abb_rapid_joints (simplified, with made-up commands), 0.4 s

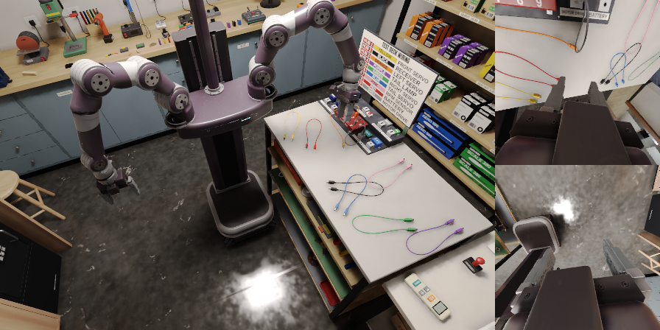R joints 60 28 27 103 0 22 -60, 238 -499 121, 0 0 -100, 0 -100 0, 94. L joints 70 20 36 93 34 42 -15, 258 494 163, 32 -21 -92, 94 -8 34, 46. Torso joints 773. Base. Camera 968 -181 978, -61 17 -78, 36 93 -8
T_ROB_R: MoveAbsJ [60.2,27.6,26.8,103.3,0.1,22.5,-60.3], v10, fine, tool0;
T_ROB_R: g_MoveTo 94.0;
T_ROB_L: MoveAbsJ [70.3,20.2,36.0,92.9,34.0,41.6,-14.7], v10, fine, tool0;
T_ROB_L: g_MoveTo 45.8;
Set_torso [773.3];
Set_base [0.0,0.0,0.0];

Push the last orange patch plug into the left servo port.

T_ROB_R: MoveAbsJ [60.2,27.5,26.8,103.3,0.0,22.4,-60.2], v10, fine, tool0;
T_ROB_L: MoveAbsJ [75.0,30.6,35.4,88.0,46.8,47.2,1.3], v150, fine, tool0;
Set_base [0.1,0.0,0.0];
